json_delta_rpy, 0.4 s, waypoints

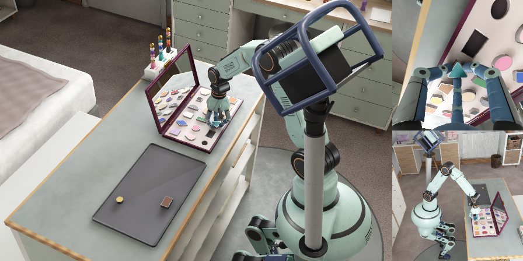R 393 -193 28, 1 -1 -100, 100 1 1, 24, tips 0 -19 146, 17 10 146, -18 9 146. Base. Camera -97 1076 1272, 30 -66 -69, -90 -44 2

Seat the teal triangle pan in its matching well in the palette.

{"arm": {"position": {"x": 0.0, "y": 0.0, "z": 2.0}, "rotation": {"roll": 0.0, "pitch": -0.1, "yaw": -0.5}, "grip": 0.19, "thumb": {"thumb_x": 0.0, "thumb_y": -2.4, "thumb_z": -0.1}, "index": {"index_x": 1.4, "index_y": 0.6, "index_z": -0.3}, "middle": {"middle_x": -0.8, "middle_y": 0.3, "middle_z": -0.5}}, "base": {"forward": 0.0, "left": 0.1, "turn_left": 0.0}}
